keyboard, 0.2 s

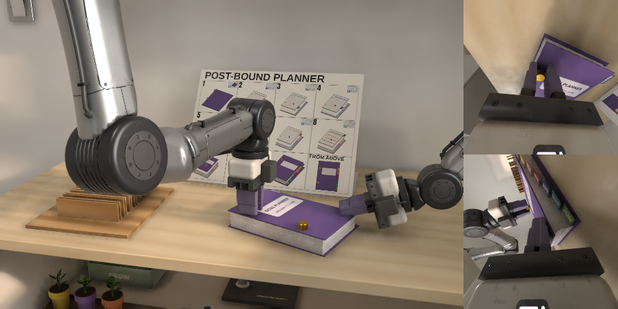R 217 377 869, -92 32 20, 31 95 -7, 0. L 31 370 869, 0 100 0, 41 0 91, 16. Base. Camera 1184, 0 29 96, 100 1 0

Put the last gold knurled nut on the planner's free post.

L> d2 w2 e23 x16
